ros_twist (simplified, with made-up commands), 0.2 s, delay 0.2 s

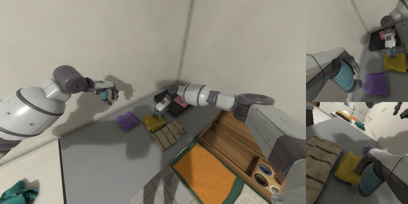R 702 -171 842, -3 9 -100, -27 96 10, 41, tips 22 28 153, 30 89 155, 6 90 155. L 659 148 1107, 8 -4 -100, -86 50 -9, 24, tips 21 -36 153, 30 -81 155, 6 -81 154. Base. Head -10 42. Camera 157 -15 1515, 73 -13 -67, -17 -98 0

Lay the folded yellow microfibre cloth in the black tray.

right_twist: {linear: {x: 0.001, y: 0.000, z: -0.012}, angular: {x: 0.00, y: 0.00, z: 0.00}}
right_gripper: {position: 0.042}
right_thumb: {thumb_x: 0.000, thumb_y: 0.000, thumb_z: 0.000}
right_index: {index_x: 0.000, index_y: 0.000, index_z: 0.000}
right_middle: {middle_x: 0.000, middle_y: 0.000, middle_z: 0.000}
left_twist: {linear: {x: 0.000, y: 0.000, z: 0.000}, angular: {x: 0.00, y: 0.00, z: 0.00}}
left_gripper: {position: 0.024}
left_thumb: {thumb_x: 0.000, thumb_y: 0.000, thumb_z: 0.000}
left_index: {index_x: 0.000, index_y: 0.000, index_z: 0.000}
left_middle: {middle_x: 0.000, middle_y: 0.000, middle_z: 0.000}
cmd_vel: {linear: {x: 0.000, y: 0.000}, angular: {z: 0.00}}
head: {pan: 0.00, tilt: 0.00}
